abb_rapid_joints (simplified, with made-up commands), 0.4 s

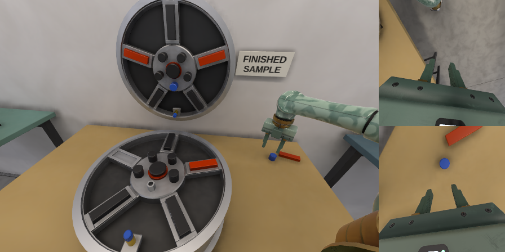R joints 109 92 -104 89 121 -100 -82, 398 -595 102, -1 1 -100, -94 -34 0, 46. L joints 151 85 -117 117 156 -137 102, 385 423 269, -1 0 -100, -28 96 0, 35. Torso joints 236. Base. Head -32 34. Camera 186 -47 529, 71 -44 -56, -52 -85 0
T_ROB_R: MoveAbsJ [108.9,92.0,-104.1,89.3,121.0,-99.5,-81.8], v10, fine, tool0;
T_ROB_R: g_MoveTo 46.3;
T_ROB_L: MoveAbsJ [151.0,85.0,-116.7,117.4,156.0,-137.3,101.6], v10, fine, tool0;
T_ROB_L: g_MoveTo 34.9;
Set_torso [236.0];
Set_base [0.0,0.0,0.0];
Set_head [-31.7,34.0];

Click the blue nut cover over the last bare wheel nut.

T_ROB_R: MoveAbsJ [104.1,89.7,-106.8,77.2,120.2,-89.4,-99.8], v200, fine, tool0;
Set_base [0.1,-0.1,0.0];
